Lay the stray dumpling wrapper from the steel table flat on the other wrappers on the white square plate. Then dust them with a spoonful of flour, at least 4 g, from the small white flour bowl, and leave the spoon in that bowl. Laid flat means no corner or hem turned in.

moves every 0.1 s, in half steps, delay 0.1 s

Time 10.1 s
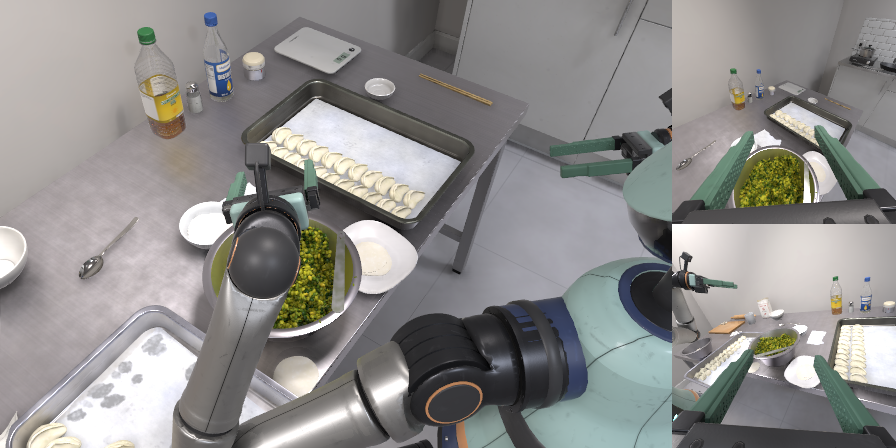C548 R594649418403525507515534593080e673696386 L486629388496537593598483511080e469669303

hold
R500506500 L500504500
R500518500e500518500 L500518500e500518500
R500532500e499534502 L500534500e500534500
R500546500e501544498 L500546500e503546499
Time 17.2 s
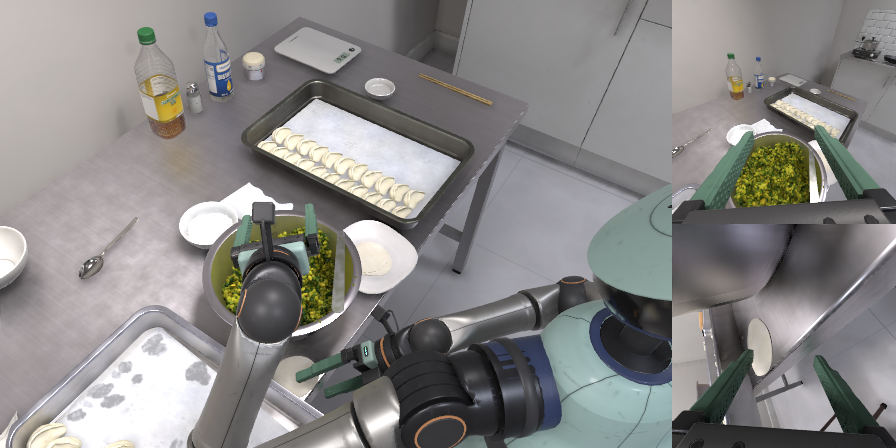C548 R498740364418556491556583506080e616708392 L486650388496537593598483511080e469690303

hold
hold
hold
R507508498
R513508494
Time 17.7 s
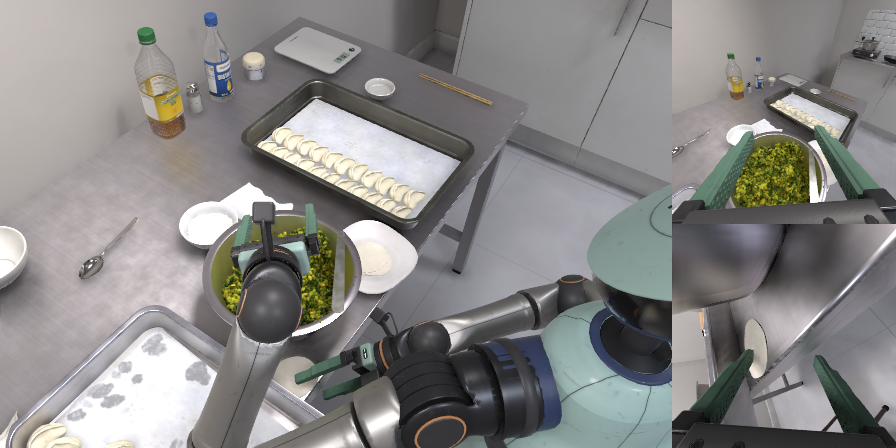C548 R498741364417555490555583506080e615707392 L486650388496537593598483511080e469690303

R518508492
R519506490
R519506490e509500503
R516506491501500498500e507496509
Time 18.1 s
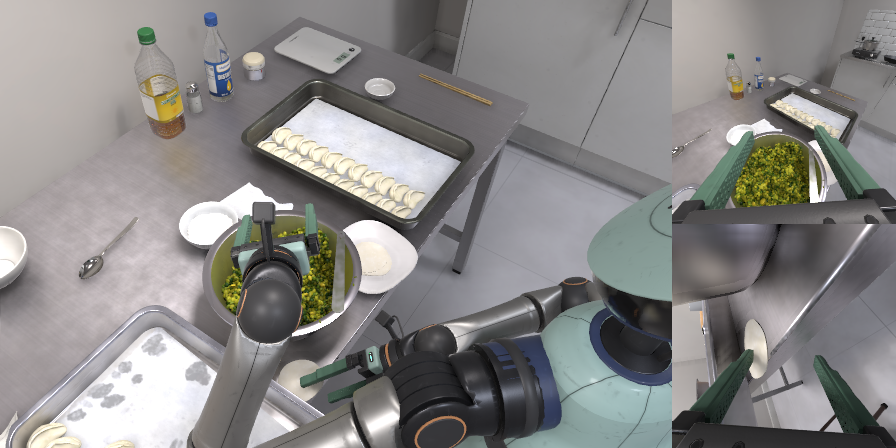C548 R500741362417555490555583506080e618709392 L486650388496537593598483511080e469690303

R510506495
hold
hold
hold
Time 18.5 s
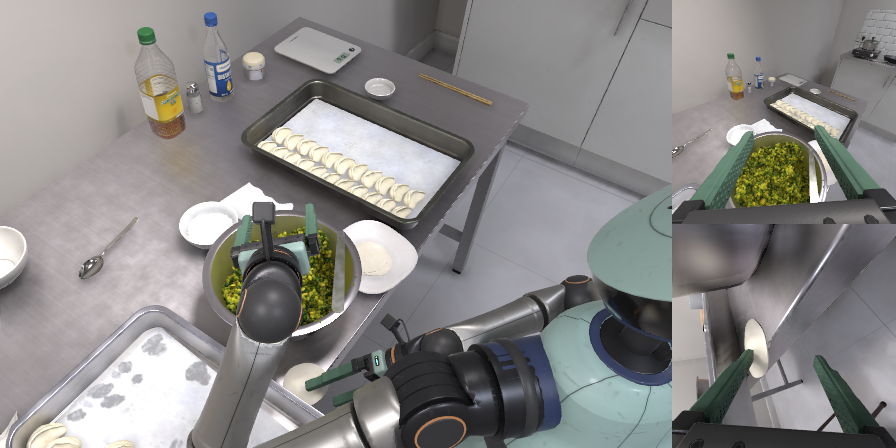C548 R502741360417555490554584506080e619709393 L486650388496537593598483511080e469690303

hold
R500494500500500500497
R500482500499500502500
R497474501499500504497
R496472500500500506500
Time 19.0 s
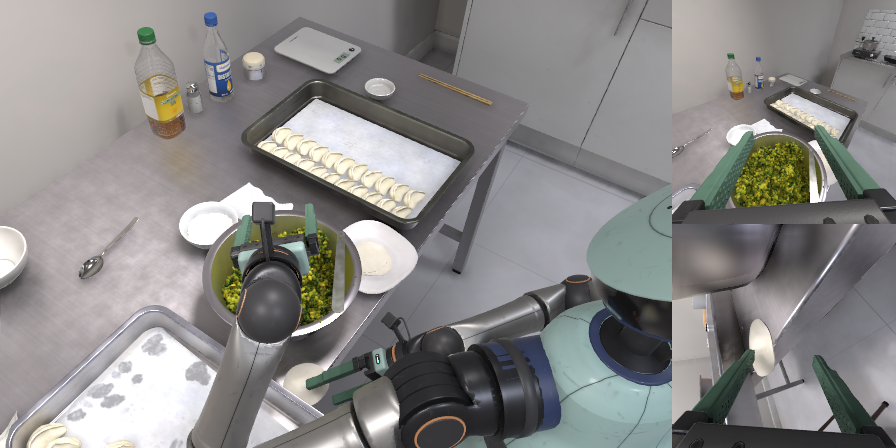C548 R502738360416554490553584506074e619709393 L486650388496537593598483511080e469690303

R496470500500500506497
R496472500500500506500
R497484501499500502497e498492506
Re499492504
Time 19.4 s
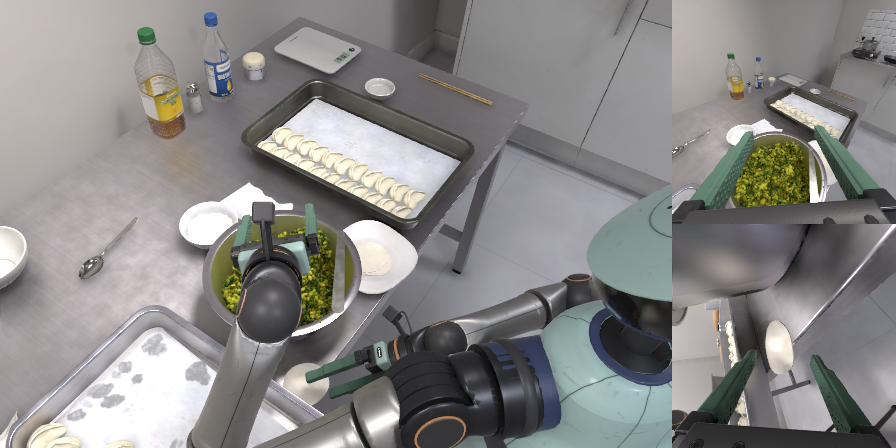C548 R501732361414550490550587506068e619708394 L486650388496537593598483511080e469690303

R500500500500500500497
hold
R500500500500500500497
hold
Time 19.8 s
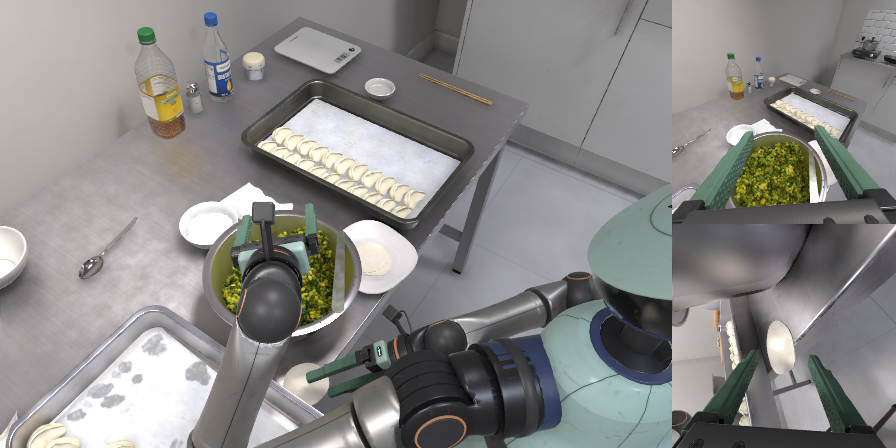C548 R501732361414550490550586506062e619708394 L486650388496537593598483511080e469690303

R500500500500500500497
hold
R500500500500500500497
hold
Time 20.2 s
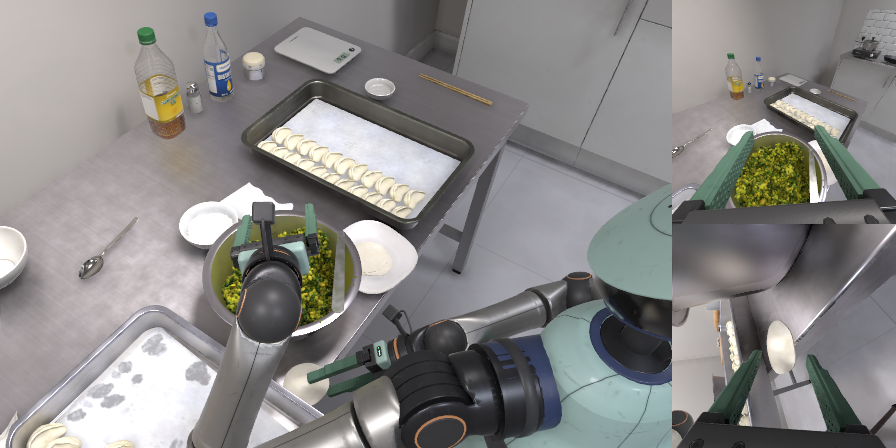C548 R501732361414550490550586506056e619708394 L486650388496537593598483511080e469690303

R500500500500500500497
hold
R500500500500500500497
hold
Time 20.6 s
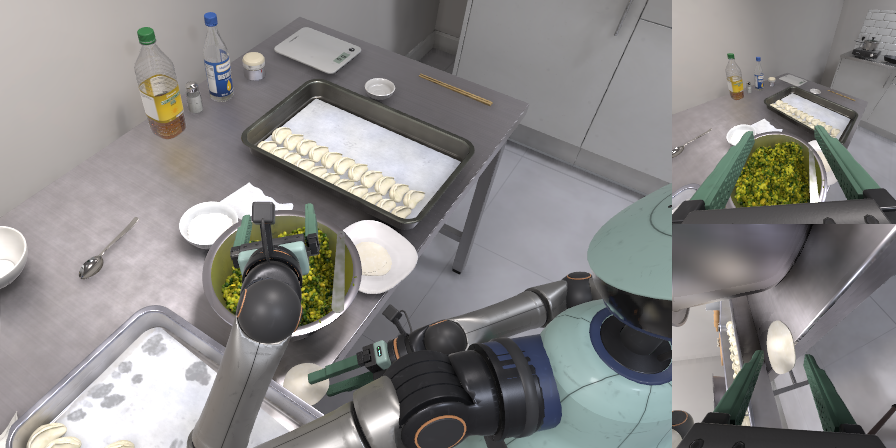C548 R501732361414550490550586506050e619708394 L486650388496537593598483511080e469690303

R500500500500500500497
hold
R500500500500500500497
hold
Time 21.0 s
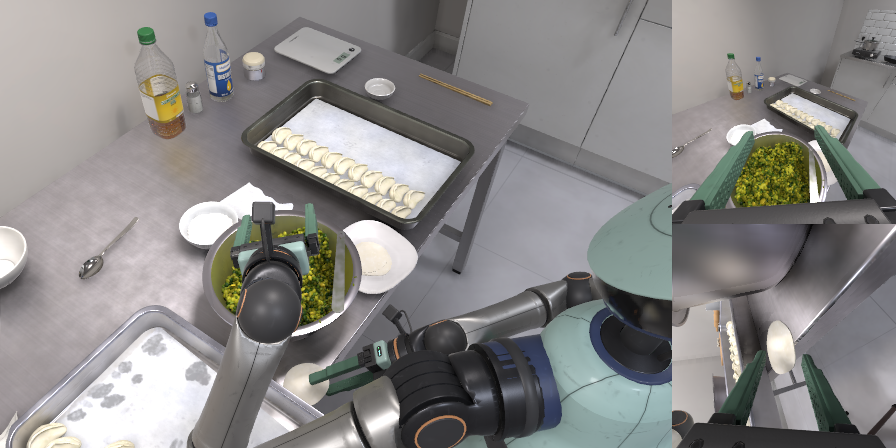C548 R501732361414550490550586506044e619708394 L486650388496537593598483511080e469690303

R500500500500500500497
hold
R500500500500500500497
hold
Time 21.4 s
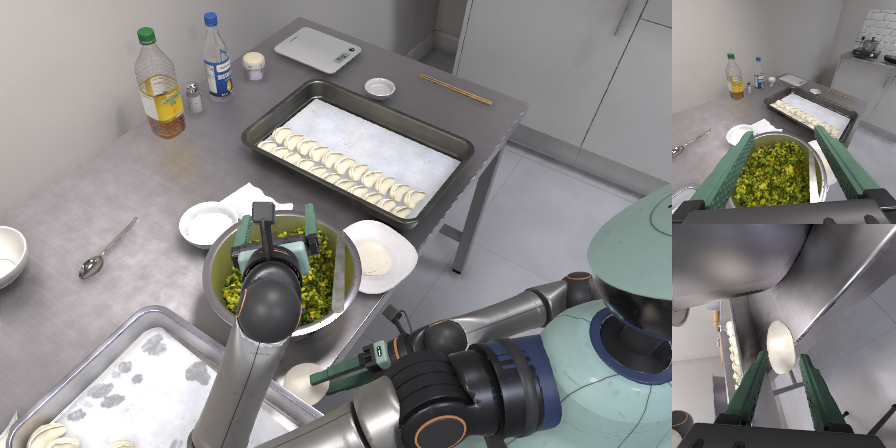C548 R501732361414550490550586506038e619708394 L486650388496537593598483511080e469690303

R500500500500500500497
hold
R500500500500500500497
hold
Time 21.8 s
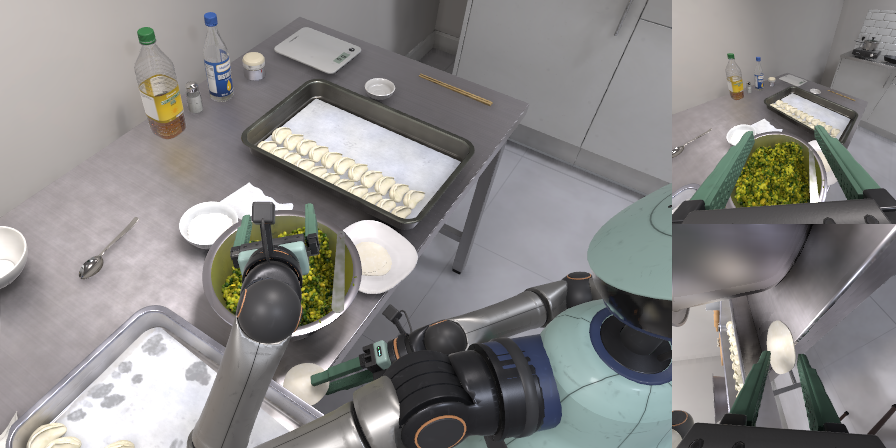C548 R501732361414550490550586506032e619708394 L486650388496537593598483511080e469690303

R500500500500500500497
hold
R500500500500500500497
hold
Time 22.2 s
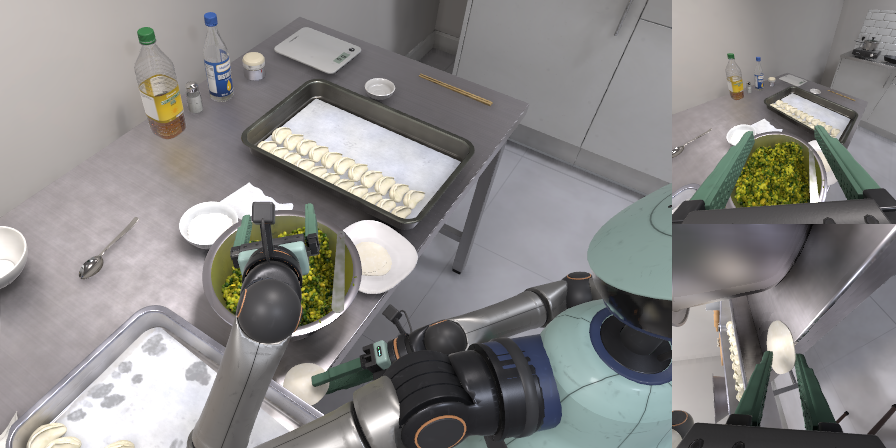C548 R501732361414550490550586506026e619708394 L486650388496537593598483511080e469690303

R500500500500500500497
hold
R500500500500500500497
hold
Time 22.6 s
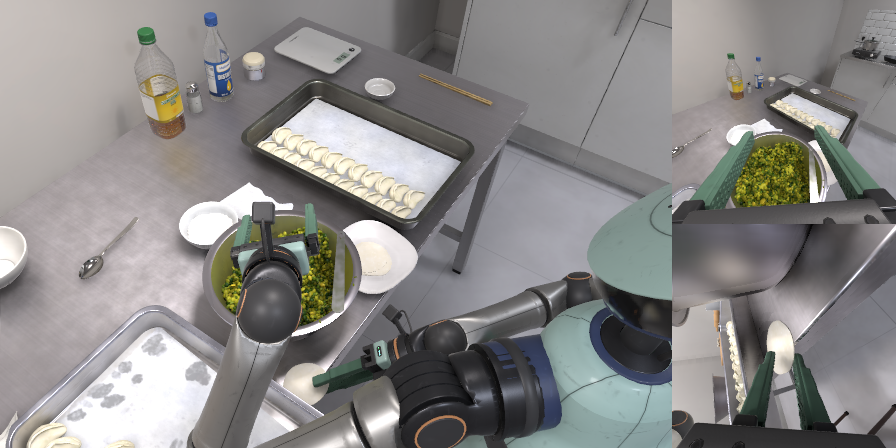C548 R501732361414550490550586506020e619708394 L486650388496537593598483511080e469690303

R500500500500500500497
hold
R500500500500500500497
hold
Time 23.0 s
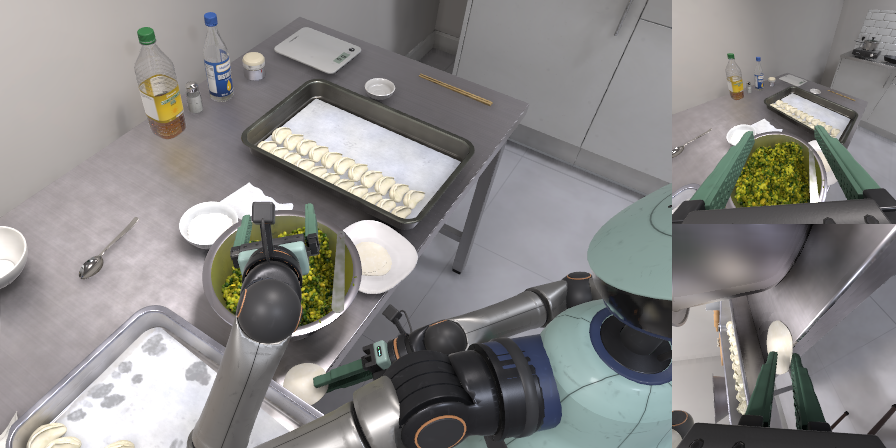C548 R501732361414550490550586506014e619708394 L486650388496537593598483511080e469690303

R500500500500500500497
hold
R500500500500500500497
hold
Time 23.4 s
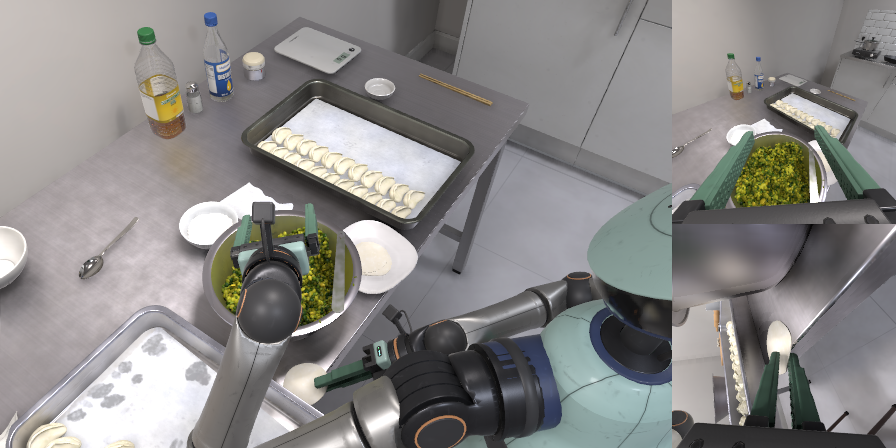C548 R502732361414551490550586506008e619708394 L486650388496537593598483511080e469690303

R498498499499500502497
hold
hold
hold
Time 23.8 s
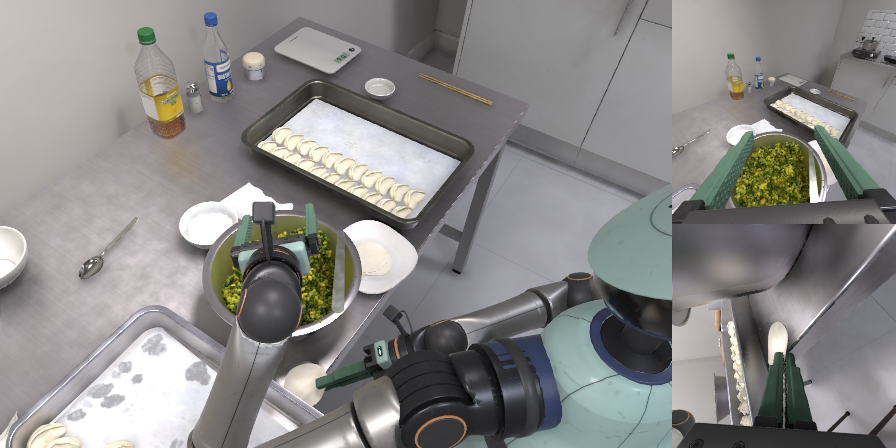C548 R501732360414550490549587505002e619708394 L486650388496537593598483511080e469690303

hold
R504482501501500496500
R508460501503498492500
R511440500501498492500e485458529
R518432504500498489500e488450532
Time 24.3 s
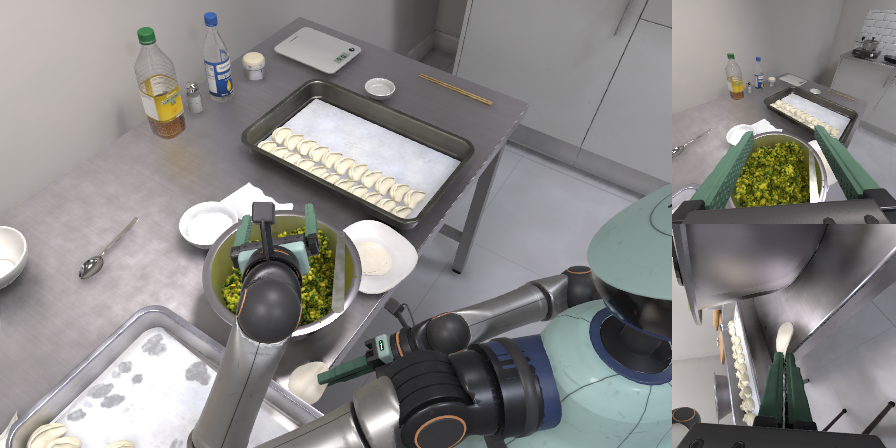C548 R503726361416553490552585507002e618705396 L486650388496537593598483511080e469690303

R533434514500498489500e504452536
R552440526502498490500e523454541
R569456538502498490500e546460543
R577466550502498490500
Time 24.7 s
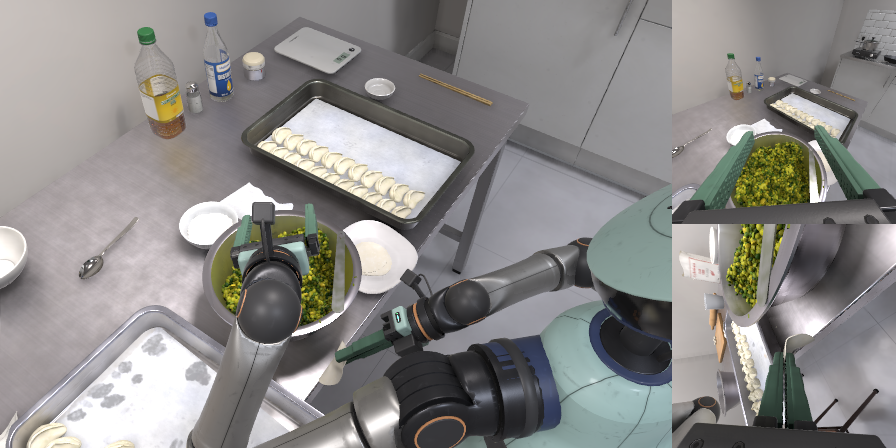C548 R512713365420559489559581508002e619695404 L486650388496537593598483511080e469690303

R574476564502500490500
R567482574500502489500
R554486584500506489500
R543490591502508490500
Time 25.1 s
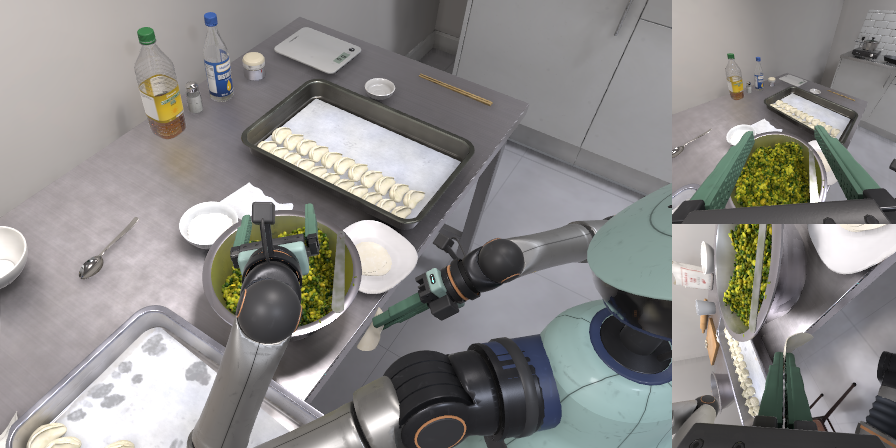C548 R527708379425565490565576508002e634688412 L486650388496537593598483511080e469690303

R537494597500508487500e545468517
R532496597500510487500e536468513
R523498598500510487500e522472510
R511500598501512485500
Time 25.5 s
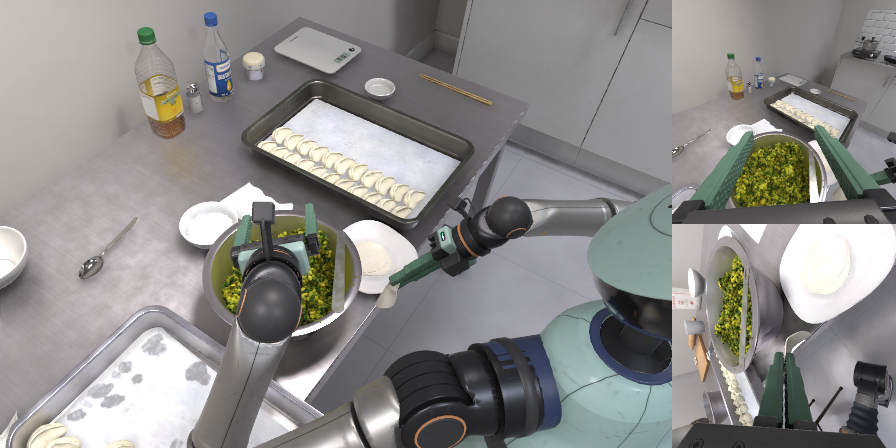C548 R535706400430572496572570504002e644682415 L486650388496537593598483511080e469690303

R486504595499514478500
R461508588500514472500
R445510573500514470500
R439510561500514472500
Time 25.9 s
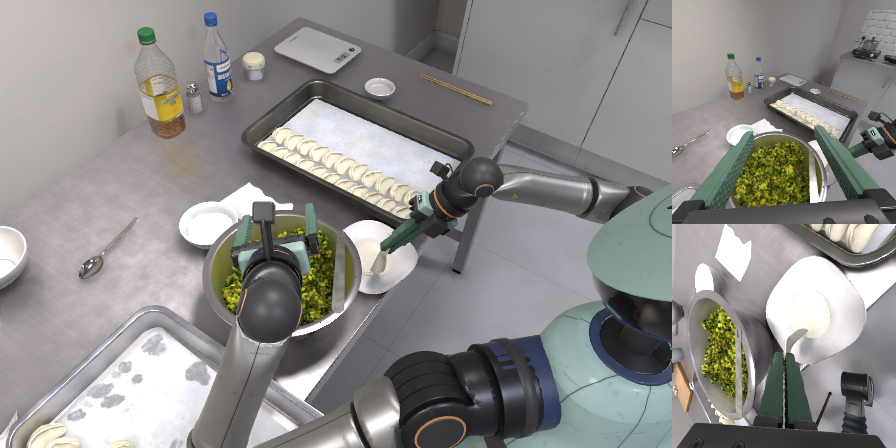C548 R530708421444583502583556496002e636675416 L486650388496537593598483511080e469690303

R446510548498512476500
R456510537499510478500
R473506522
R488502508501504496500
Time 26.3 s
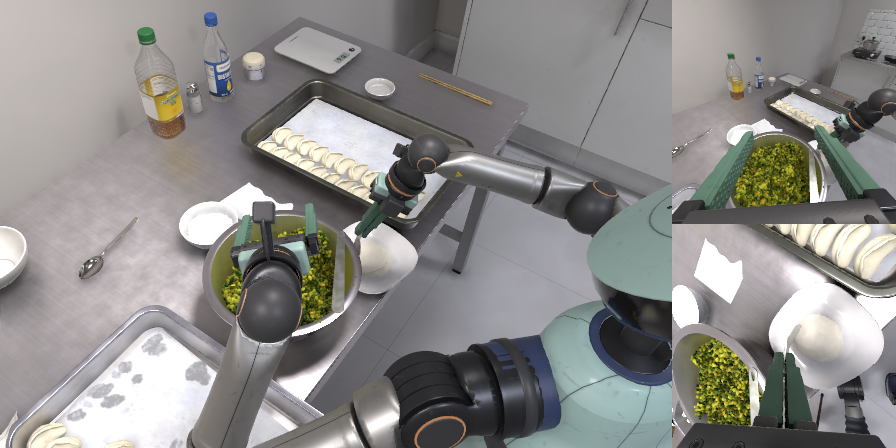C548 R519709430459591504590541489002e614666409 L486650388496537593598483511080e469690303

R499502504503502499500
hold
hold
hold
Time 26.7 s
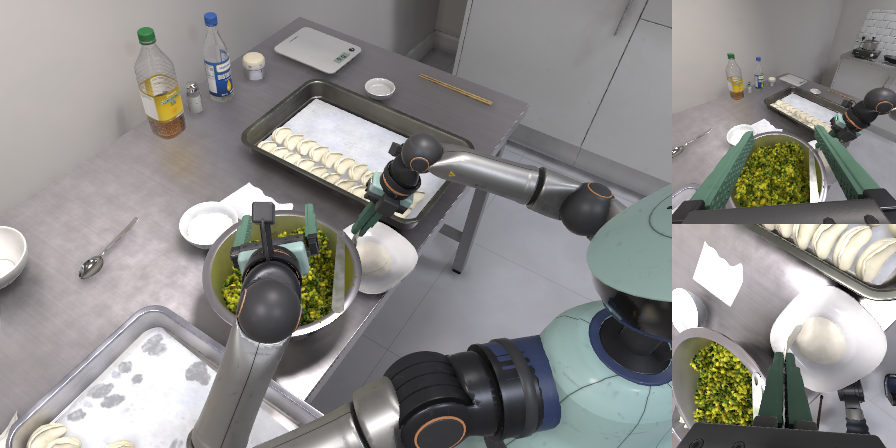C548 R518710431460591505591540488002e611665408 L485650388496537593598483511080e469690303

hold
hold
hold
hold
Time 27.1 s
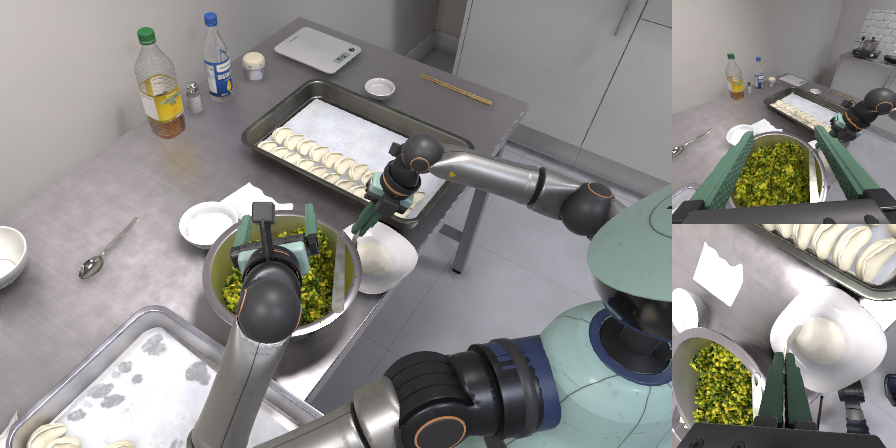C548 R518710431460591505591540488002e611665408 L486650388496537593598483511080e469690303

hold
hold
hold
hold
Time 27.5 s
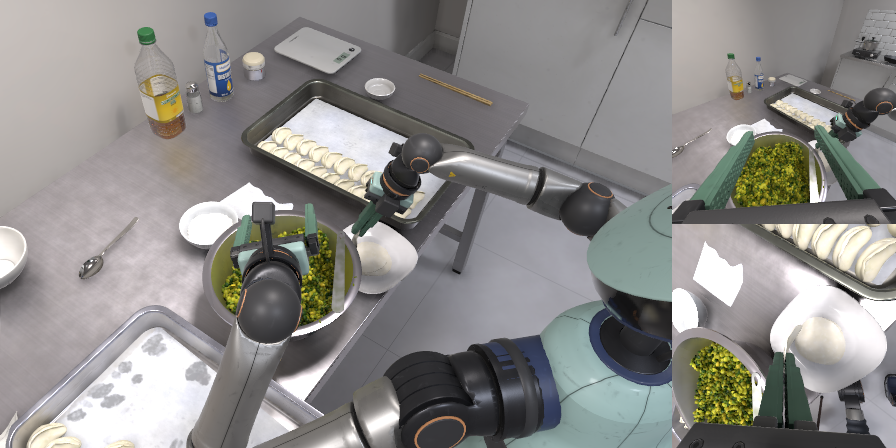C548 R518710431460591505591541488002e611665408 L486650388496537593598483511080e469690303

hold
hold
hold
hold
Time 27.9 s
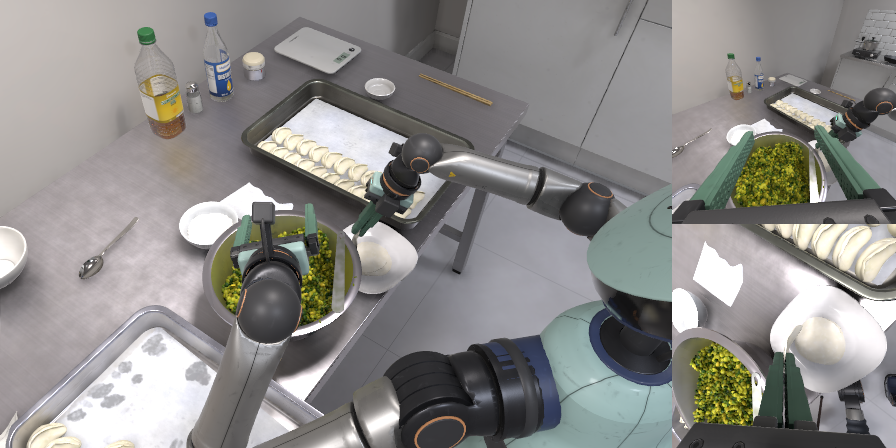C548 R518710431460591505591541488002e611665408 L486650388496537593598483511080e469690303

hold
hold
hold
hold
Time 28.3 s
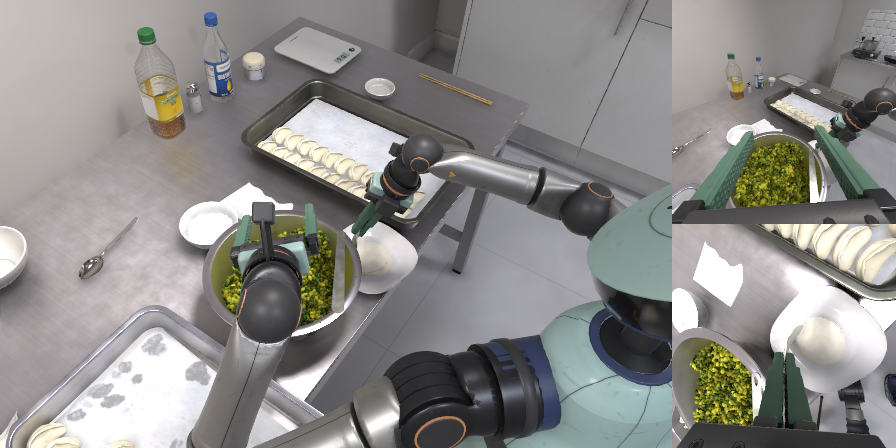C548 R518710431460591505591541488002e611665408 L486650388496537593598483511080e469690303

hold
R499514502
R498526506
R502532505499500504500
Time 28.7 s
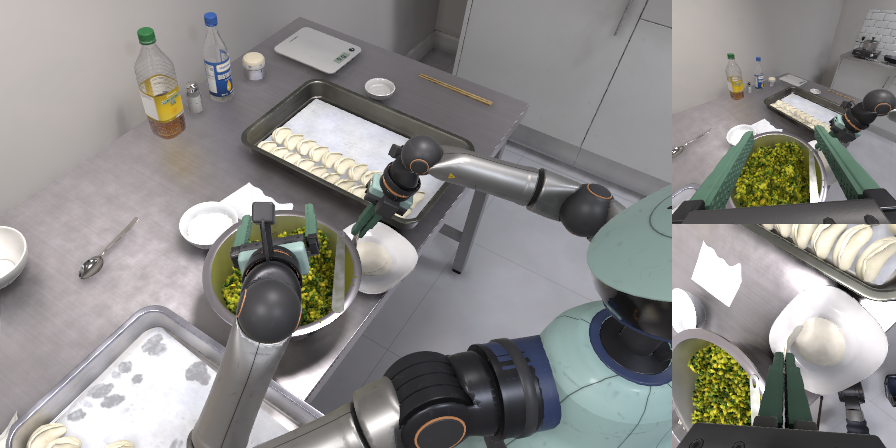C548 R518712431460591505591540488002e611665408 L486650388496537593598483511080e469690303

R508528503500500506500
R516522502503500510500
R522516499503500514500
R526516499503500516500
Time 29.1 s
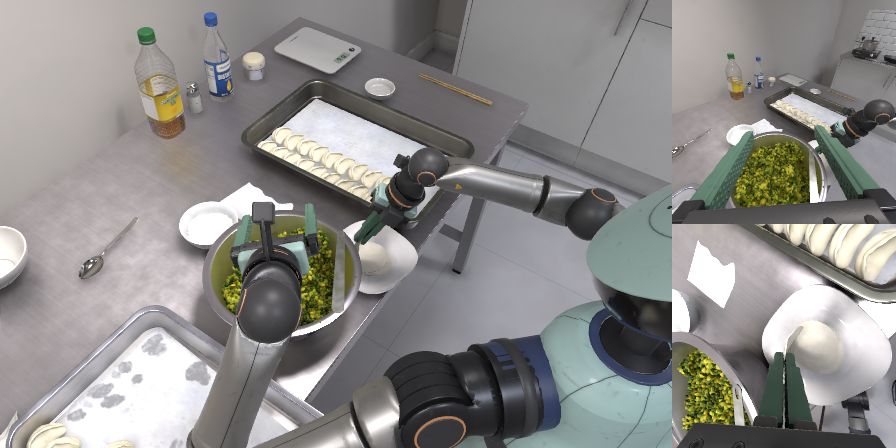C548 R521717432454589506588546489002e615670410 L486650388496537593598483511080e469690303

R525514496502500518500
R522516498501500520500
R522520498501500522500
R520520497502500522500
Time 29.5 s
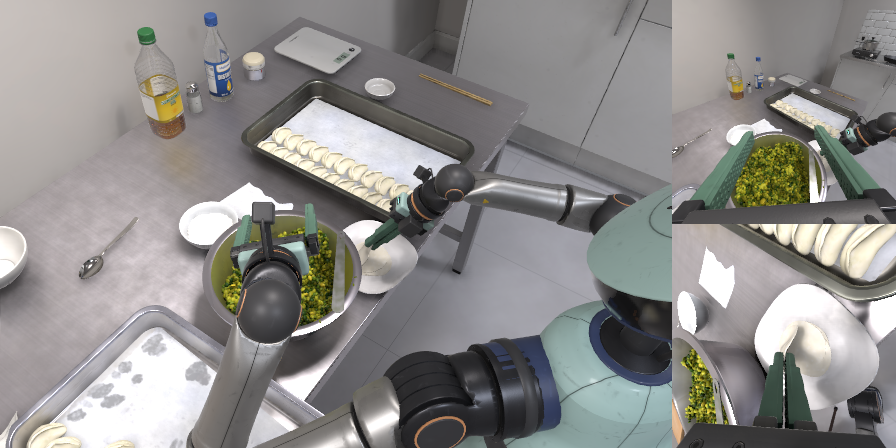C548 R526721431442581507581558490002e629678414 L486650388496537593598483511080e469690303

R518520498504500523500
R515522499504500525500
R515522499503500527500
R513520499504500525500
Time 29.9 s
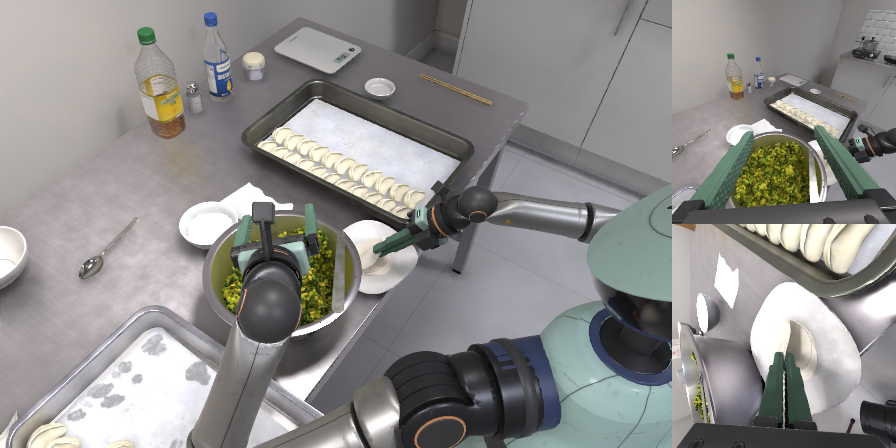C548 R530725431428569509569572491002e642687414 L486650388496537593598482511080e469690303

R511518498504500523500
R507510498
R502502501500500504500
hold
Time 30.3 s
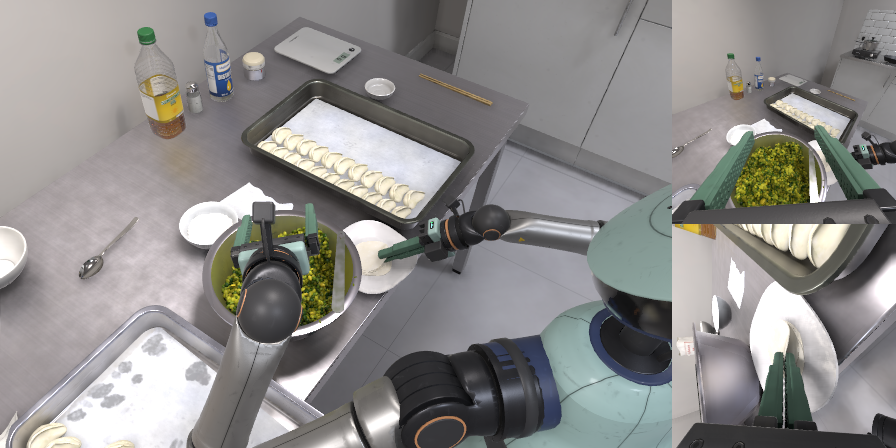C548 R532728430420559511559581492002e650695411 L486650388496537593598483511080e469690303

hold
R500500500500500500508
hold
hold
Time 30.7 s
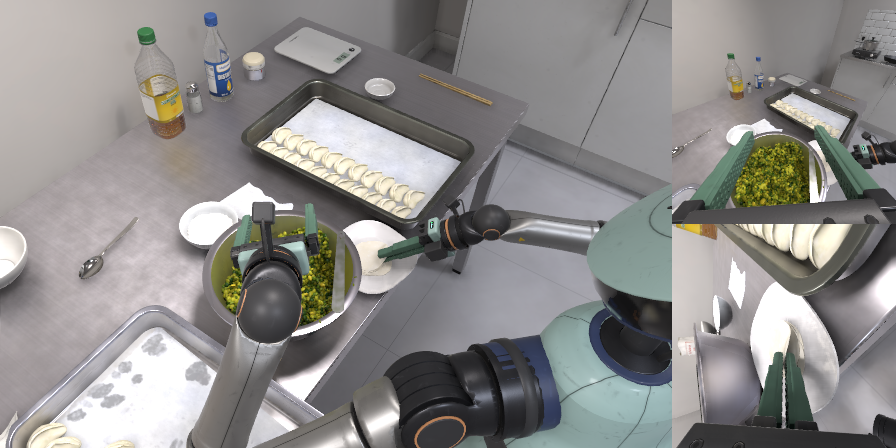C548 R532728430420559511558581492007e650695411 L486650388496537593598483511080e469690303

hold
R503502499
R509500499
R516498497
R520494497
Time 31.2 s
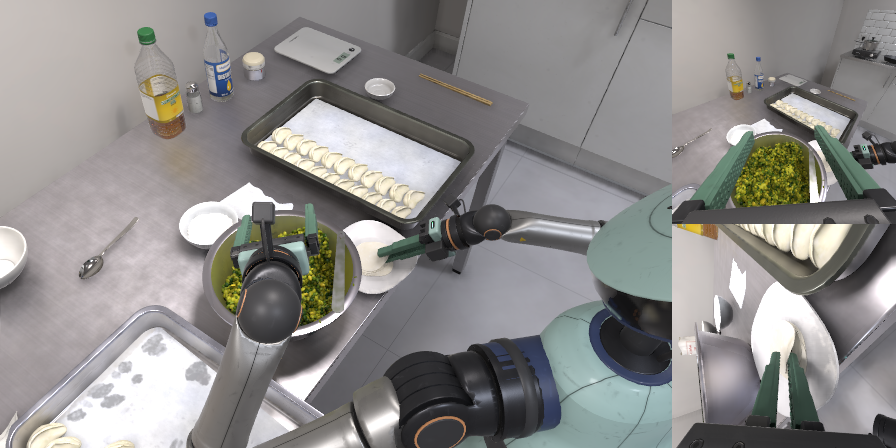C548 R532728430420559511558581493010e651695411 L486650388496537593598483511080e469690303

R522490498
R525482496
R529472498
R531462497
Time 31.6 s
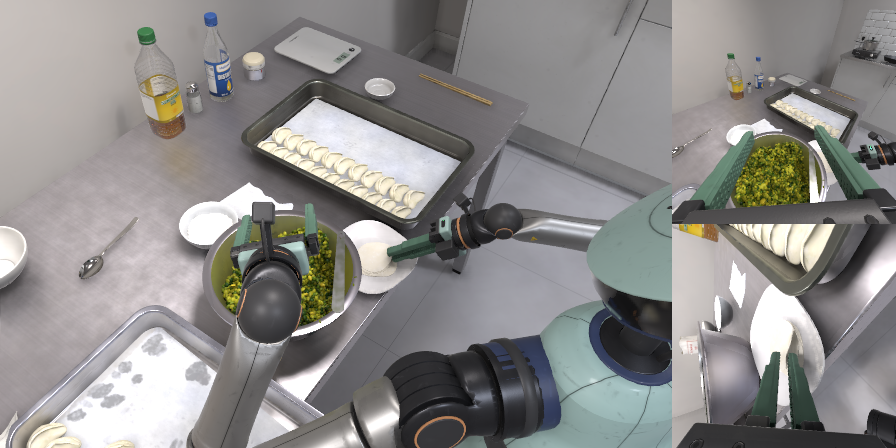C548 R537725429420559511558581492010e656694411 L486650388496537593598483511080e469690303

R529456496
R525460496
R520466497e521474506
R511480498e514484503
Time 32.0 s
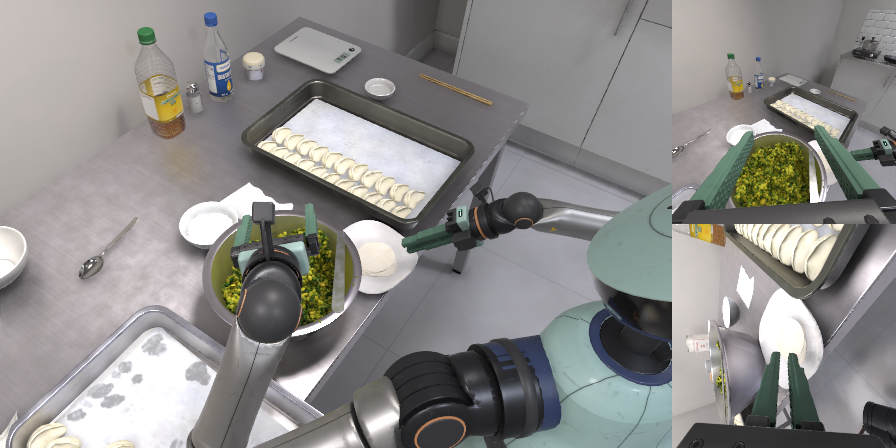C548 R544717429420559511558581493010e662690411 L486650388496537593598483511080e469690303

R504494500
hold
hold
R521488508500504500500 L476512506497488501460
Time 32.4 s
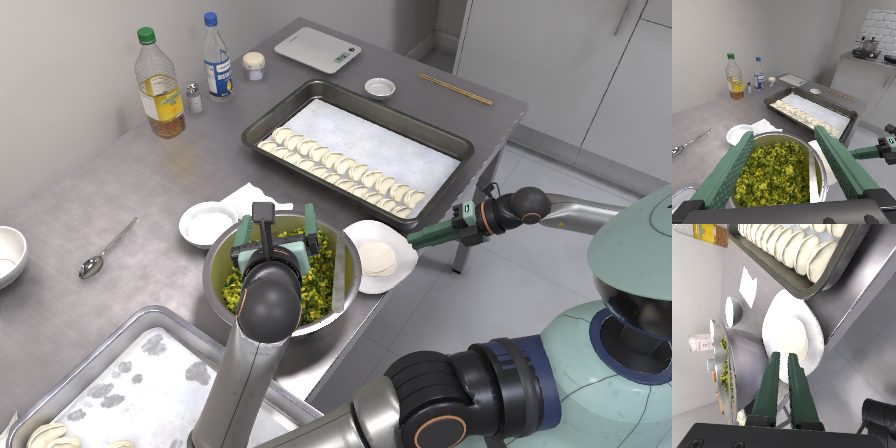C548 R546714429420559511559581492010e664688412 L486650388496537593598483511080e469690303

R546476515500508500500 L453524512495476502460
R564466522500512500500 L439532516493468502460
R574462525498514499500 L434536518493464502460
R579460527499516497500 L431536519493462502460
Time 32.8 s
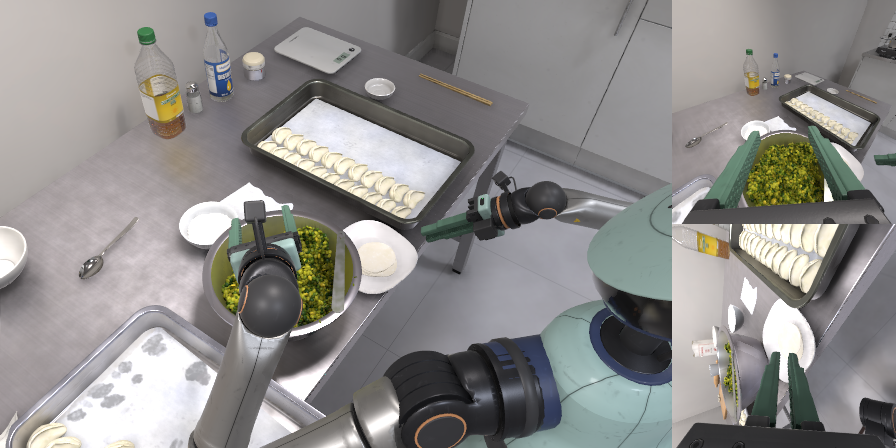C548 R554710431421559515558581489010e671686410 L477654390482540590595484526059e470690302

R580460525499516497500e565464481 L430536517493462502460
R580458525499516497500 L430536517492462504460
R581458528501516498500 L429536519492462504500
R579460527500516500500 L429536519493464502500
